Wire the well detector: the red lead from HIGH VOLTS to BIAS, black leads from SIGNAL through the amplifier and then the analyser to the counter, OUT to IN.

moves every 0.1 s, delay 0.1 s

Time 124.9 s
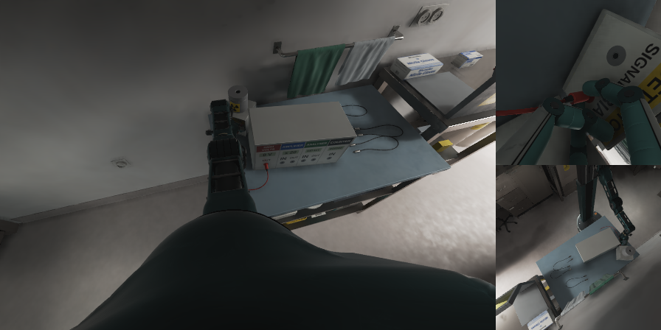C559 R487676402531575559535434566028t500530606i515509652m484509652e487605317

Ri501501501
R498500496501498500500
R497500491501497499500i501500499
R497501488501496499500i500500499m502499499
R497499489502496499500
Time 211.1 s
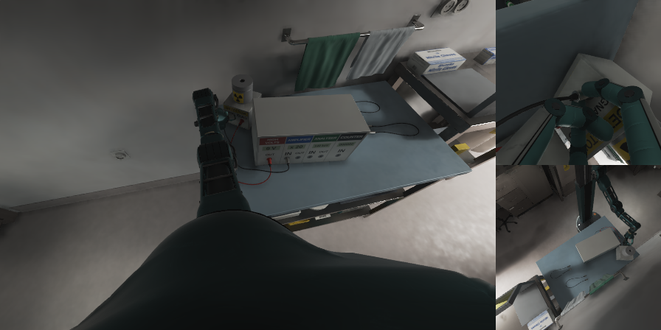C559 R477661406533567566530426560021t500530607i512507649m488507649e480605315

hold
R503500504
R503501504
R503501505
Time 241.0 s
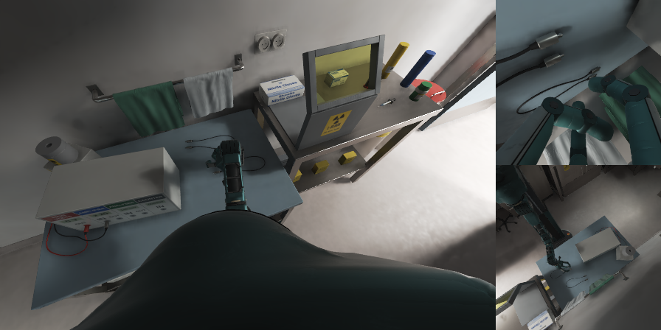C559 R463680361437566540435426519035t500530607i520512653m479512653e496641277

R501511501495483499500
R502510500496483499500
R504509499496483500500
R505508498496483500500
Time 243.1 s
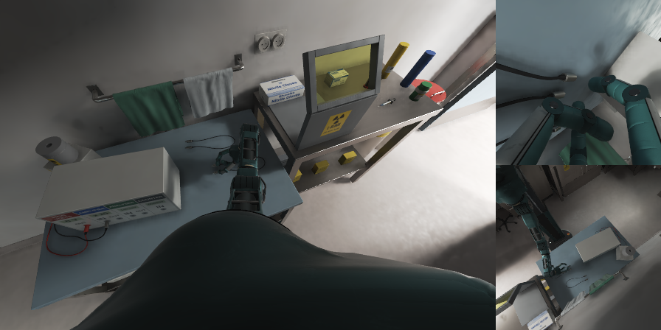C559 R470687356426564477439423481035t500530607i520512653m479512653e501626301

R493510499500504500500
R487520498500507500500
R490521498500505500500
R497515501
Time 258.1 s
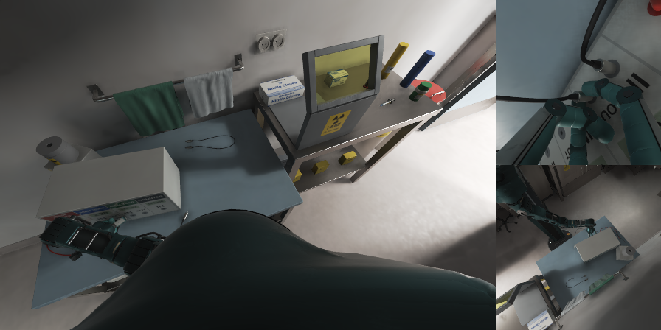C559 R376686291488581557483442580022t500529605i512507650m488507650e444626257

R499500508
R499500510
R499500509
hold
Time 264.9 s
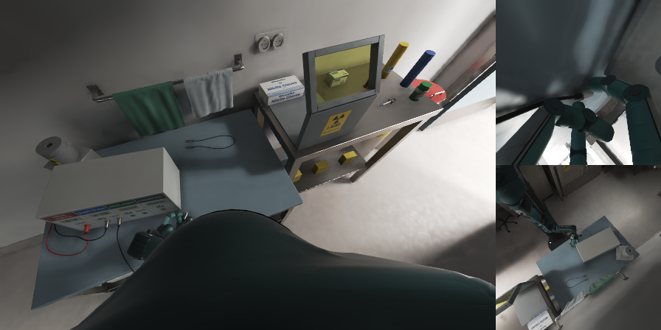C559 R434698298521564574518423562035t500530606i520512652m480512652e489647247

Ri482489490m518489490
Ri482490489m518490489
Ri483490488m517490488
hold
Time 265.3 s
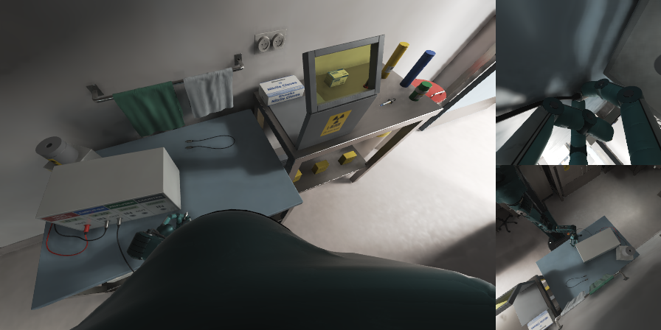C559 R434698298521564574518423562022t500530607i512507649m488507650e488647247

hold
hold
hold
hold
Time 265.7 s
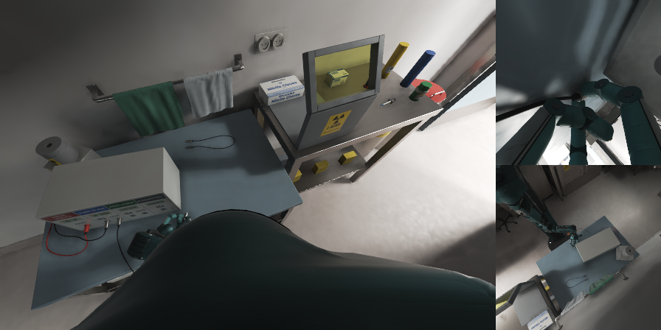C559 R434698299521564574518423561022t500530607i512507649m488507649e488647247

R500497499
R500492499
R500487500
R500485500
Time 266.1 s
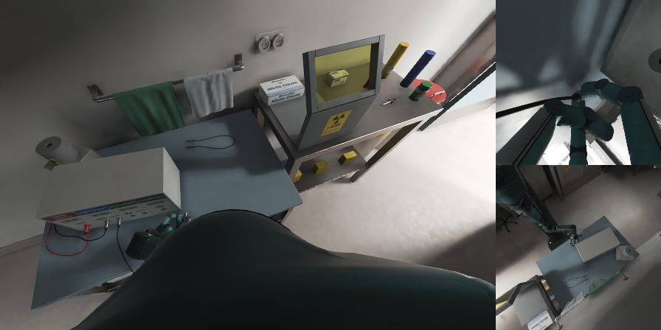C559 R435694298521564574518423562022t500530606i512507649m488507649e489647247

R500485500
R500487500
R500490500
R500494500
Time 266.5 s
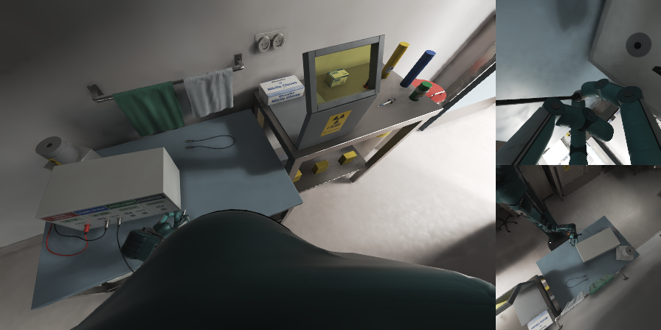C559 R435689298521564574518423562022t500530607i512507649m488507649e488647247

R500497501
hold
hold
hold
R492492487500494501500
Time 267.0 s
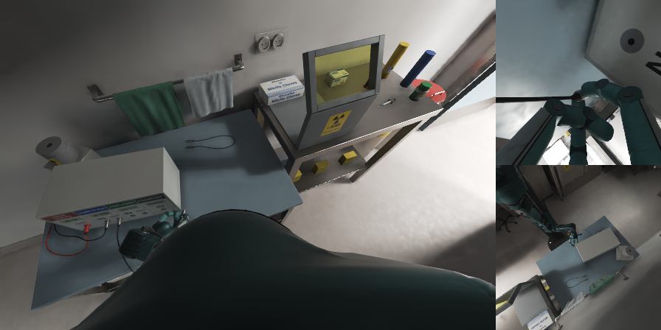C559 R435688298521564574518423561022t500530606i512507649m488507649e488647247

R483485476499489503500
R472482475500486502500
R462482480501484501500
R456484484501484500500
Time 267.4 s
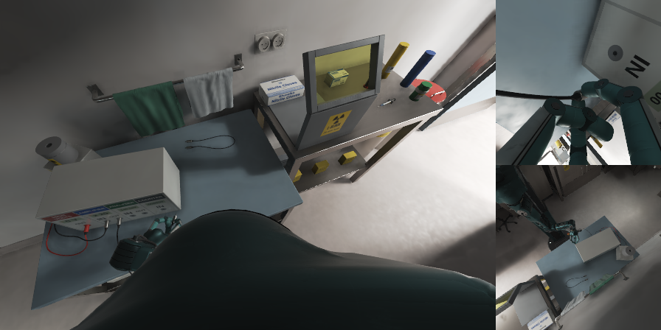C559 R425682290506564576509423564022t500530606i512507649m488507649e484647246

R455487486501485499500
R454489489501486499500
R456491492500487499500
R462495496500489499500
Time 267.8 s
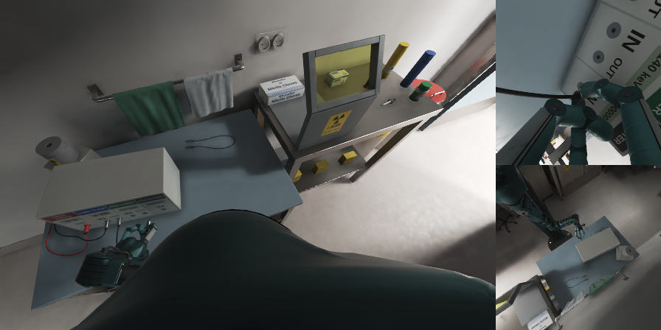C559 R404676284489563577494422563021t500530607i512507649m488507649e471643245

R469499499499491499500
R476501502499492499500
R482502504499494499500
R491502503
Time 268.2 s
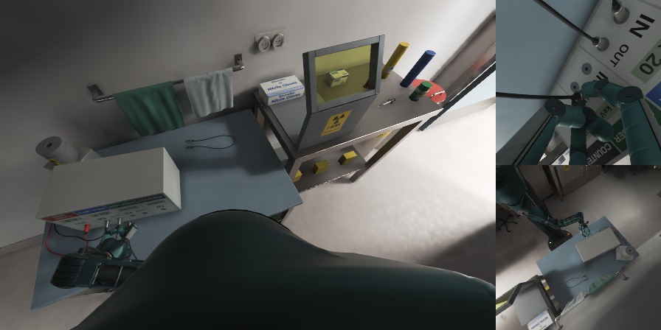C559 R391676283481564574484423562022t500530606i511507649m488507649e463640246

hold
hold
hold
R501507501
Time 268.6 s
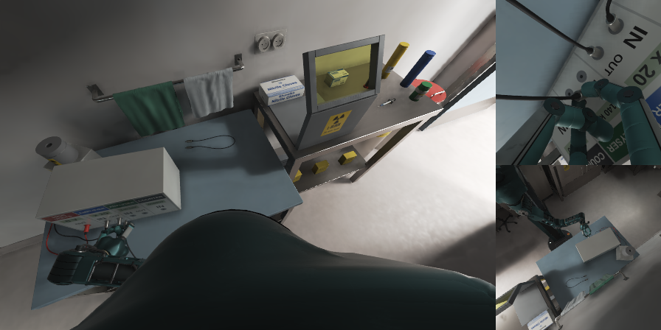C559 R390676284480564574483423562022t500530607i511507649m488507649e463640246

R500514503501500501500
R500516505
R500514506
R499512507
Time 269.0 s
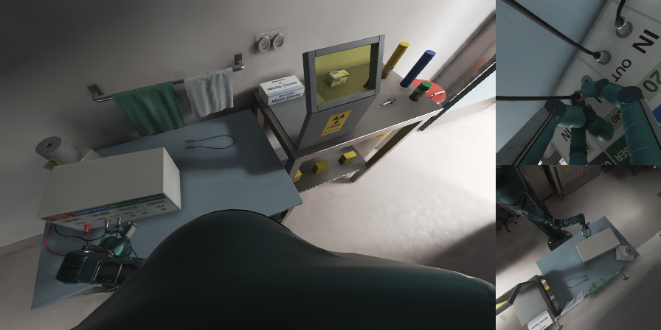C559 R390682285480563575484423561022t500530606i511507649m488507649e464640247

R499510507
R499506506501500500500
R499504504
hold
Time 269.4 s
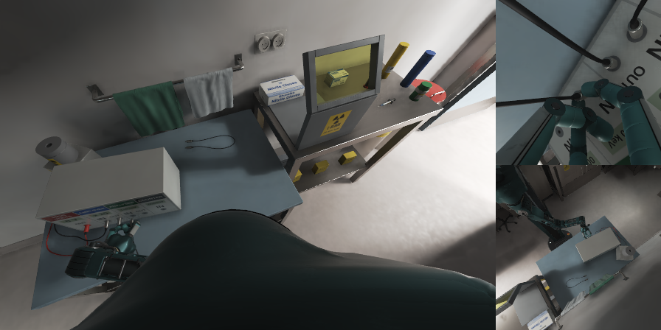C559 R389686288480563575484422561022t500530606i511507649m488507649e464640248

hold
R501500500
hold
hold
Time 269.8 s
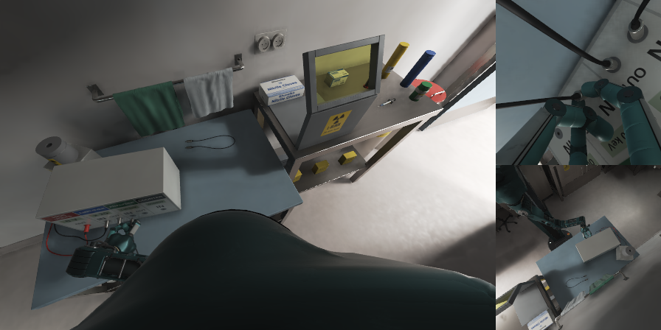C559 R389686288480563575484422561022t500530606i511507649m488507649e464640248

hold
R499500501500502500500
R499499502499503500500
R499499502499503500500
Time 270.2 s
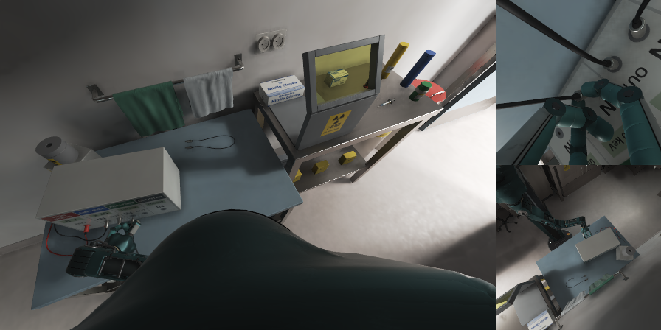C559 R389686289481563575485422561022t500530606i511507649m488507649e463639248

R500500502500503500500
R499500503500502500500
R499499504
R499499505
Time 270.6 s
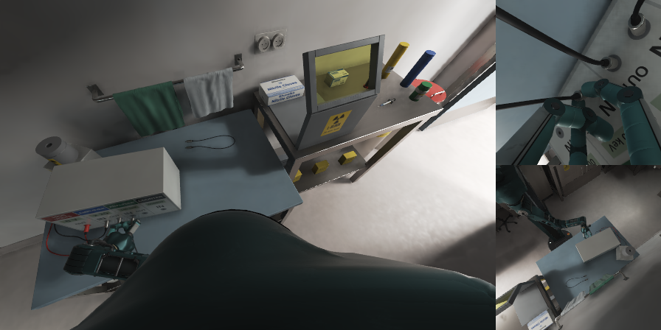C559 R389686290484563576487423562021t500530607i511507649m488507649e461639249

R499499504
hold
R499500502
R499501502
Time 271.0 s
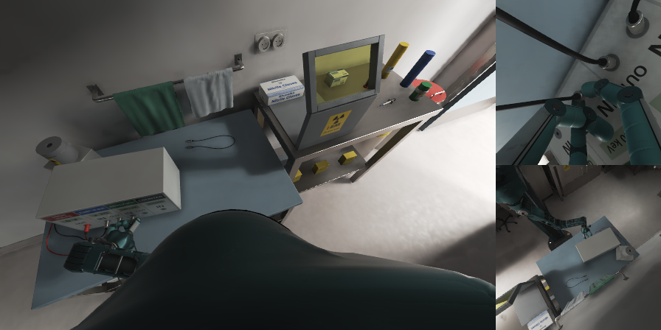C559 R388686291484564575487423562022t500530606i511507649m488507649e461639249

R500501502
hold
R501500503
R500500504
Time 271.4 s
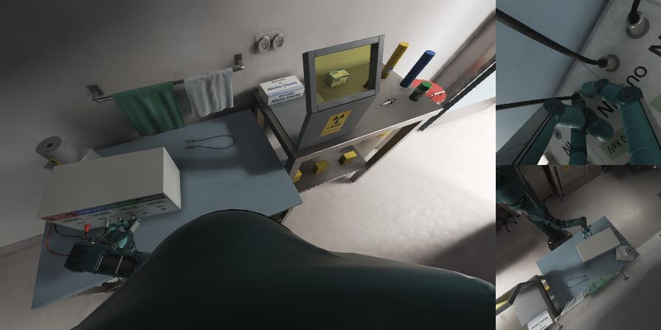C559 R389686291483564575487423562022t500530606i511507649m488507649e461639249

R499500505
hold
hold
hold
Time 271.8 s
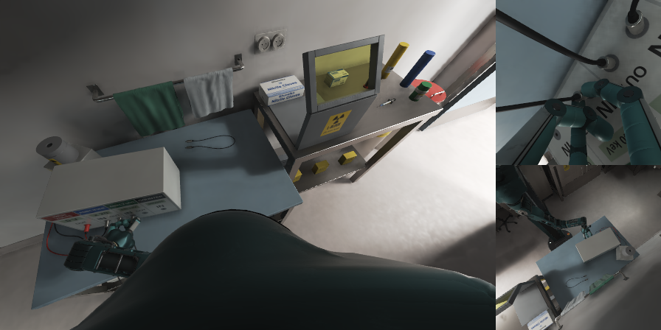C559 R388686292483564575487423562022t500530606i511507649m488507649e461638250

hold
R500499504
R500500504
R500502505
hold
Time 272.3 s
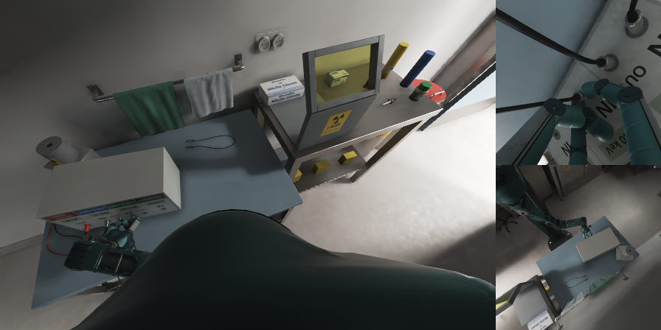C559 R388686292483564575487423562022t500530606i511507649m488507649e461638250

R500500505
hold
hold
hold
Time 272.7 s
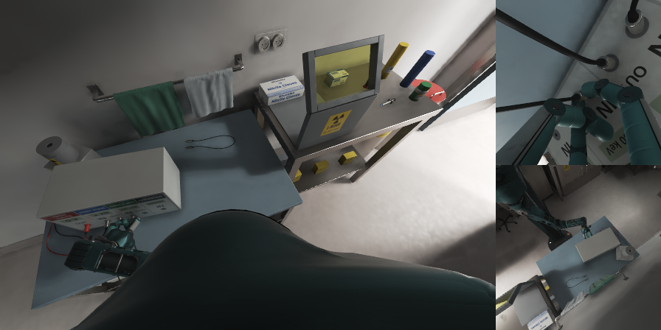C559 R388686292483564575487423562022t500530607i511507649m488507649e461638250

hold
hold
R499501506
hold
R500501506
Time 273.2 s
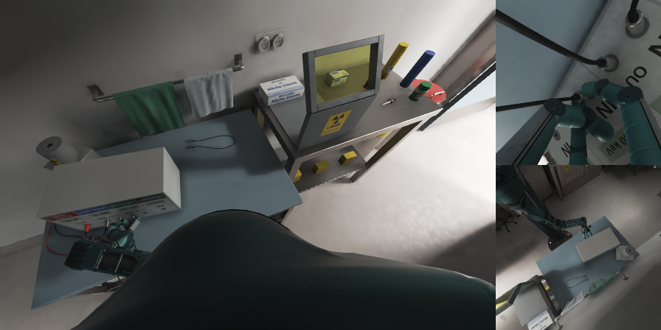C559 R388686292483564575487423562022t500530606i511507649m488507649e460638250

R499501507
hold
hold
R500501504
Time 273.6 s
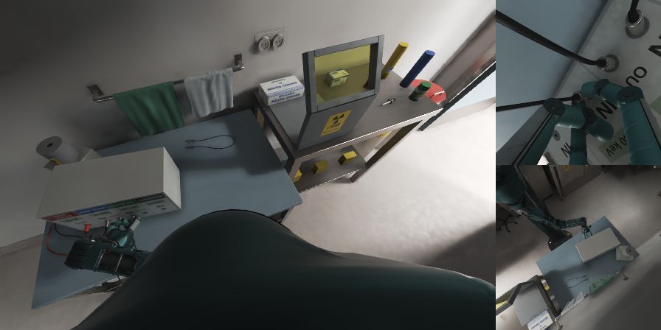C559 R388686292483564575487423562022t500530607i511507649m488507649e460638250

R500501502
hold
R500501502
hold
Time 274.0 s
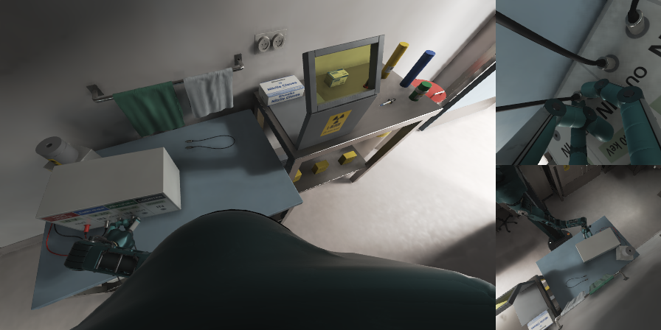C559 R388686292483563576487423562022t500530606i511507649m488507649e460638250

hold
Ri509505499m491505499
Rm491505498
R500500502i509505498
R500500500i507504501m494504501
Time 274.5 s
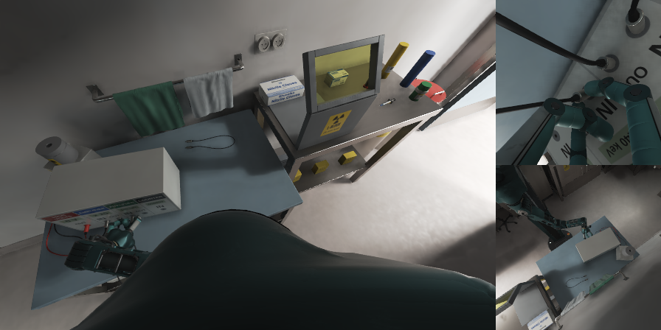C559 R388686292484563576487423562034t500530607i519511647m480512647e461638249

Ri501501503m500500504
Rt500500498i496498503m504497503
Ri495497503m505497503
Ri497498503m503498502
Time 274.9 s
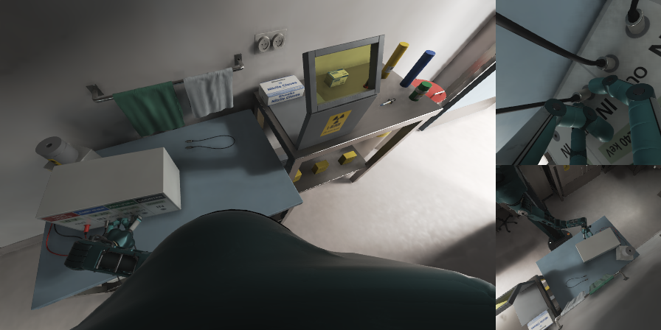C559 R388686292484563576487423562031t500530605i518510651m482510651e460638249

hold
Rt500500501
hold
Rt500500502
hold
R501500496
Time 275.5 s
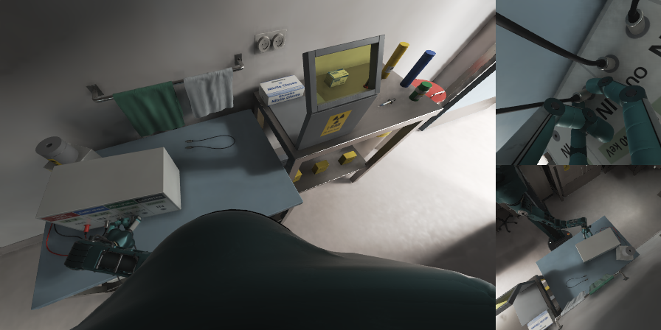C559 R388686292484563576487423562030t500530606i517510653m483510652e460638249

R502499491
R503499489499499500500
R503499490
R503499490500499500500
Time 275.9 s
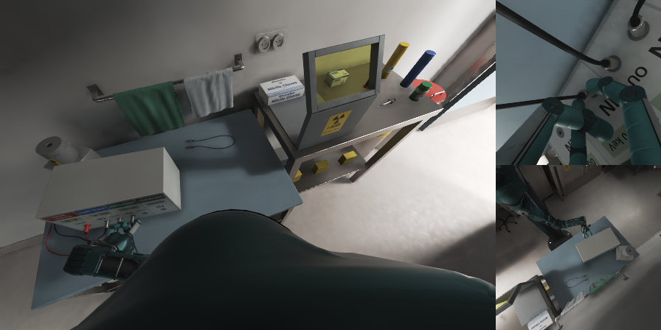C559 R389686288483564575486423563030t500530607i517510653m483510652e462639248

R502499490500499500500
R502499494
R501500498
hold
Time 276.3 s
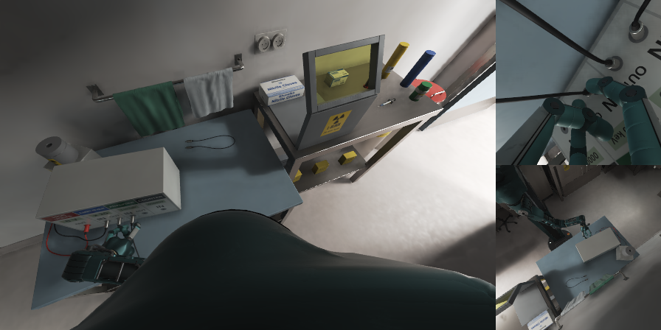C559 R390685285482564575486423563030t500530607i517510653m483510652e463640247

hold
Ri492495500m508495500
Ri489494499m510494500
Ri489494499m511494499
Ri494496498
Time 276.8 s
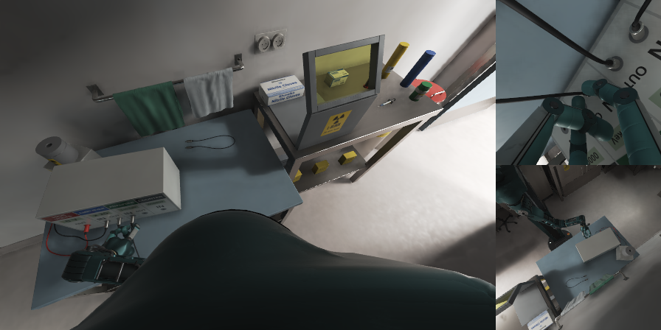C559 R390685285482564575486423563017t500530607i509505653m491505653e463640247

hold
hold
hold
Rt500500498
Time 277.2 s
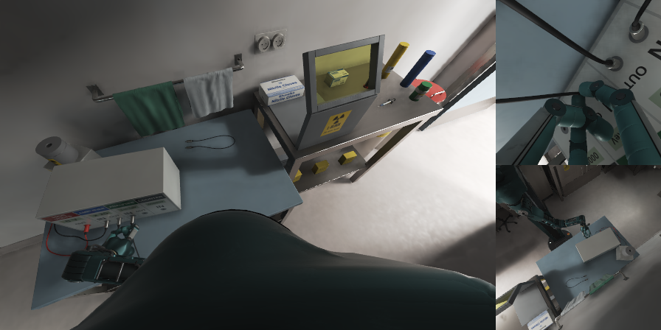C559 R390685285482564575486423563017t500530605i509505653m491505653e463640247

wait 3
R500500501
R500500502t500500501
R499500504
R499500506i495497498m506497497
R498500508t500500501i492496496m508495495
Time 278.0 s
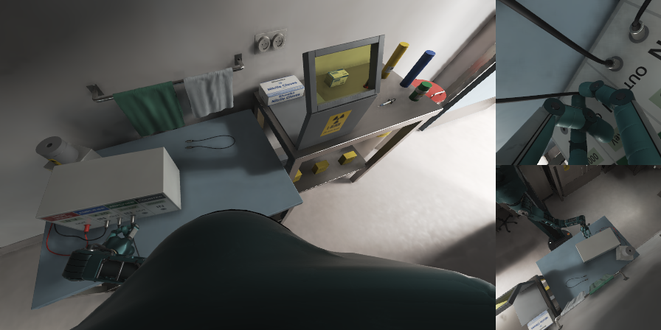C559 R390686286482564574485423563016t500530606i508505652m492505652e463640248

R498500510i490494495m510494494
R498500512t500500499i488493494m512493492
R498500513i486492493m514492491
R497500514i485491492m516491491
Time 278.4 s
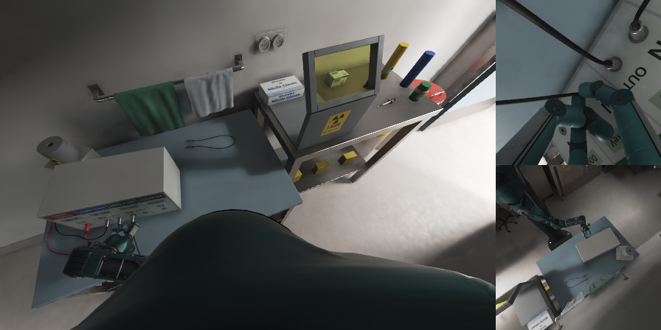C559 R389685288482564574485424563016t500530605i508504652m492505652e462639249

Ri484491491
hold
hold
R498498509
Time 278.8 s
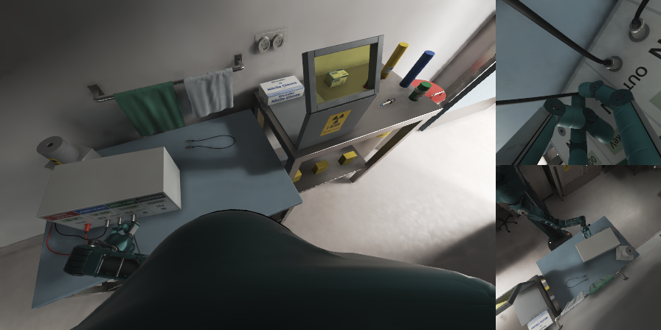C559 R389686288482565574485424563016t500530605i508504652m492505652e462639249

R498497509
hold
R497498511
R497498512
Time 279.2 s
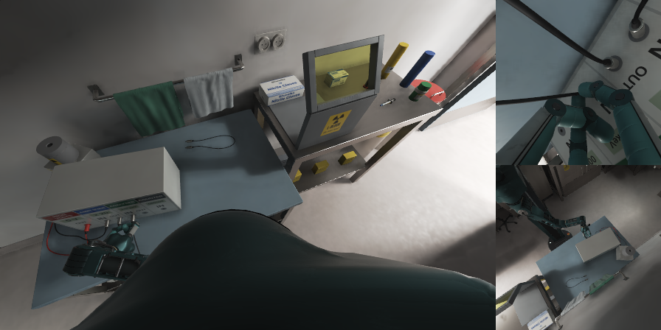C559 R389685288482565574485424563015t500530605i508504652m492505652e462639249

R497497513
hold
R497498513
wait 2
R497497510
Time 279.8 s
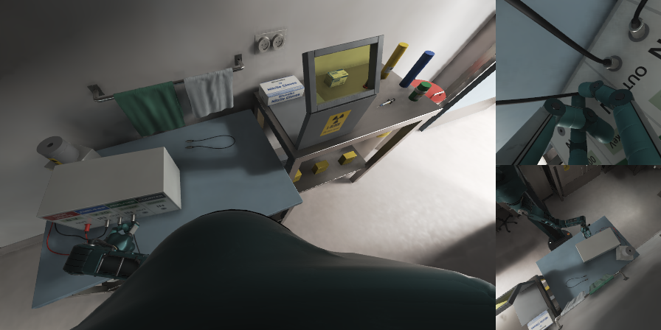C559 R389685289482565574485424563016t500530605i508504652m492505652e462639250

R498496509
R498496510
R497496511
R497497512
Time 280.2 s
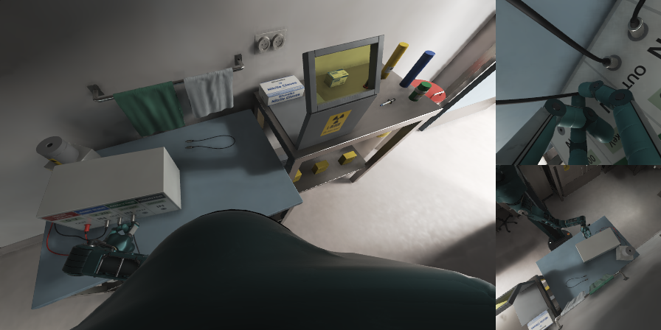C559 R390685288482565574484424563015t500530605i508504652m492505652e462639249

R497497513
hold
hold
R497502511
R498505509
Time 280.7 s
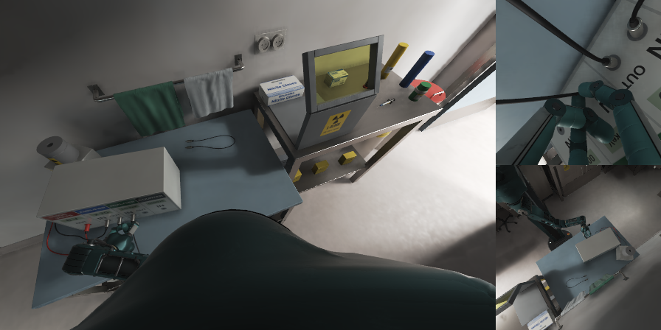C559 R389685288482565574485424563016t500530605i508505652m492505652e462639249

R498504510
R497502511
R497502512
R497502513
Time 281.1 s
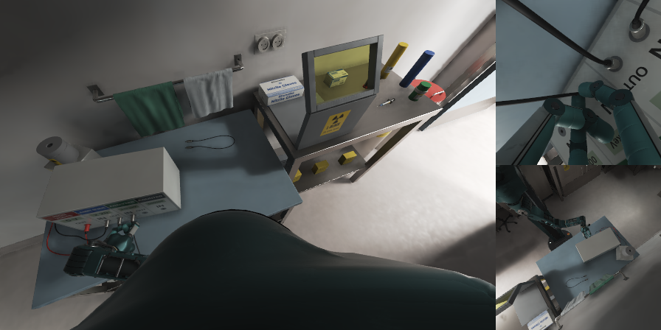C559 R389686288482564574485424563016t500530605i508505652m492505652e462639249

Ri497498499m503498499
Rt500499499i495497497m505497497
Ri493496496m508496496
Ri491495495m510494495
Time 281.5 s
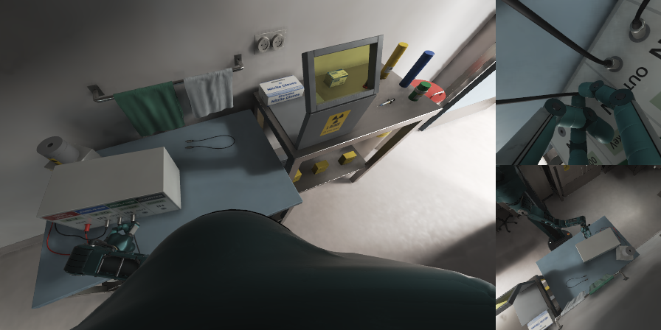C559 R389686289482565574485424563015t500529604i508505651m492505651e462639249

Rt500500501i489494495m512493495
R498501507i487493495m512493496
R499501503
R500502500
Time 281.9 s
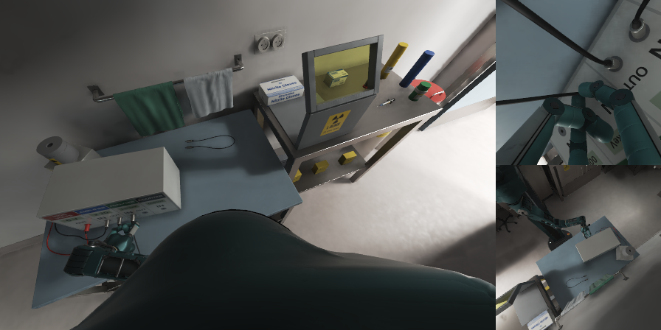C559 R389686288482564575485423563015t500529605i508505653m492505653e462639249

R500502499t500501502i496498497m505497497
R500502500t500501501i494497494m507496494
R500501500t500500499
Ri492495493m509495493
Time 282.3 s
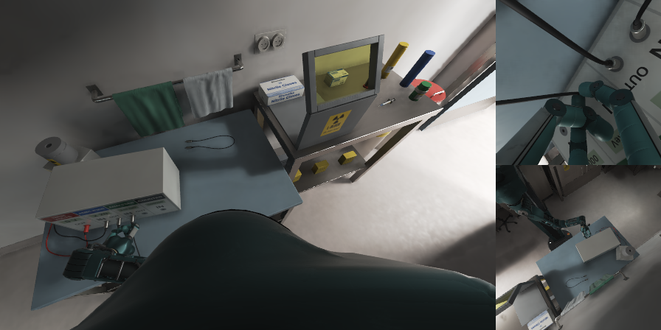C559 R390686286482564575486423562016t500529605i508505652m492505652e463640247

Ri489494493m510494494
R500500499i503502498m493504500
Ri509505499m491505499
Rt500500501m491505499
Ri512507502m490506502
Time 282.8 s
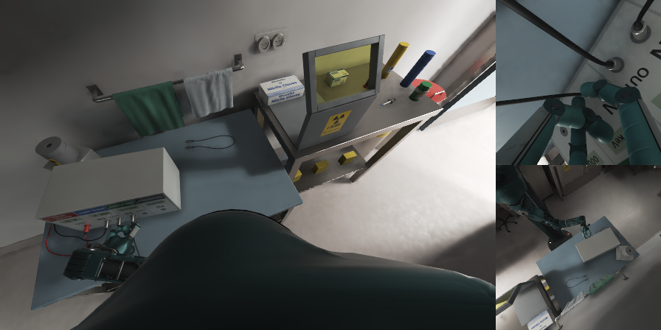C559 R390686286482564575486423563025t500529605i514508650m485509650e463640247

R501500501t500500501i507504502m494503502
R501500501t500500501i504502502
hold
hold
hold
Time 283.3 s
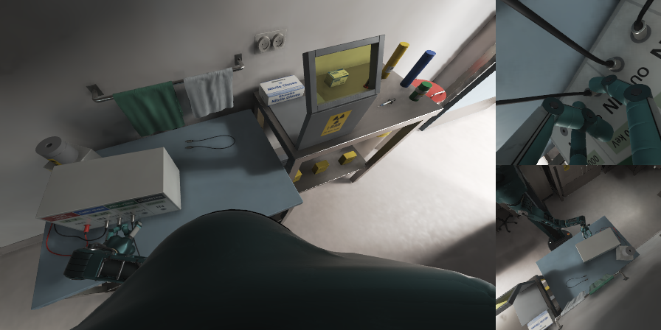C559 R390686286482564575486423563035t500529606i521512652m480512652e463640247

hold
hold
R500483494
R499465487501498500500
R490457484504495502500
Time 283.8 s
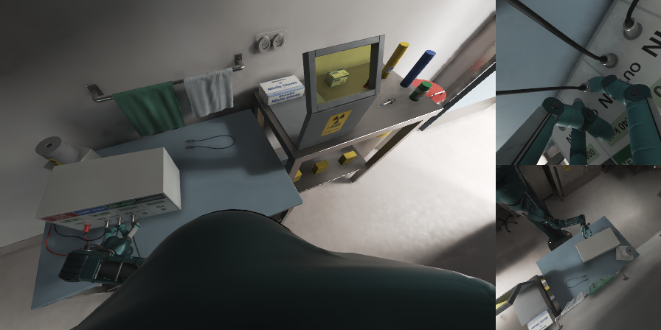C559 R390679283481564575485423562035t500529606i521512652m479512652e463640246

R481457484507491505500
R476456487509489505500
R473456491510487504500
R473457499510485503500
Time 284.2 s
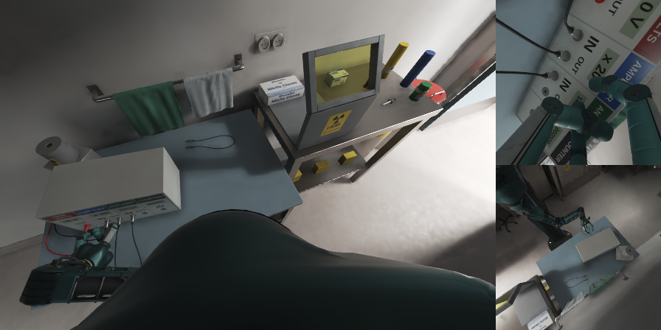C559 R379659278464553577481415549035t500529606i521512652m479512652e458637243

R474459509509484501500
R477464522509485498500
R480469533508485495500
R485477543506485492500
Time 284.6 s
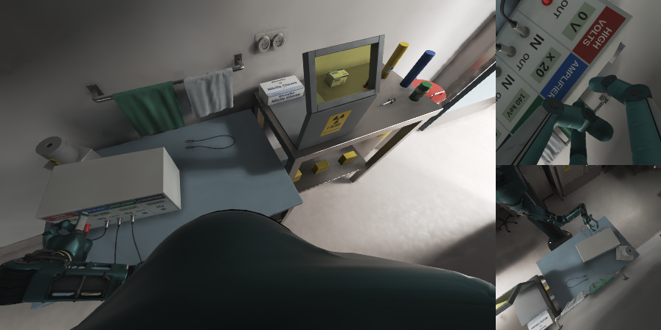C559 R368642286447544573469410532035t500529606i521512652m479512652e451633246

R490484549504486491500
R496490552502487491500
R501494554501488491500
R507497554500489491500
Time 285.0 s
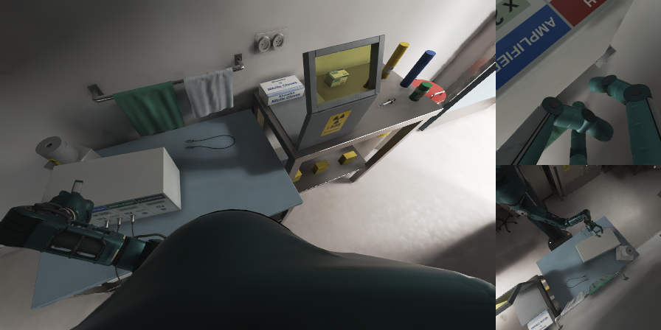C559 R366637311440550562450415519035t500529607i521512652m479512652e446628259

R512499552499490491500
R516501551498491492500
R519501550497492493500
R523501549496492494500
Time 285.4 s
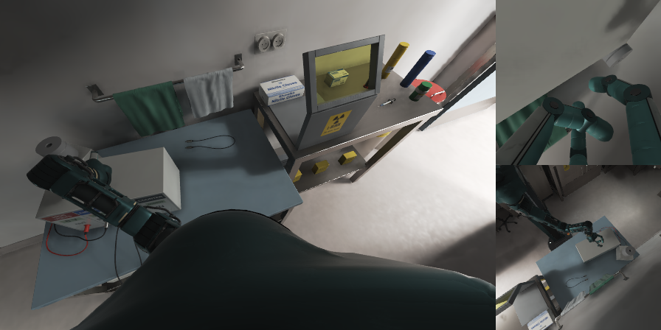C559 R373638334438559552438423515035t500529606i521512652m479512652e447622274

R526501548496492495500
R530502545496493496500
R532502543496493497500
R534500541495494497500
